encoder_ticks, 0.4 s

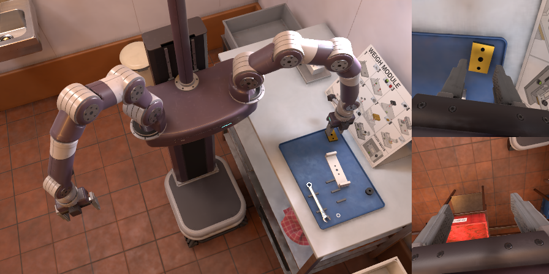R joints 60 13 39 95 0 33 -60, 238 -498 244, 0 0 -100, 0 100 0, 94. L joints 66 49 37 78 1 17 -77, 216 543 56, 0 -1 -100, 17 99 -1, 44. Torso joints 888. Base. Camera 824 -224 1496, -48 15 -87, 37 93 -4
2732,2198,2489,3134,2048,2420,1364,94,2804,2609,2468,2933,2054,2239,1174,44,888,0,0,2048

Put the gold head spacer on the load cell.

2732,2198,2489,3134,2048,2420,1363,94,2804,2668,2469,2891,2054,2220,1168,44,888,0,0,2048
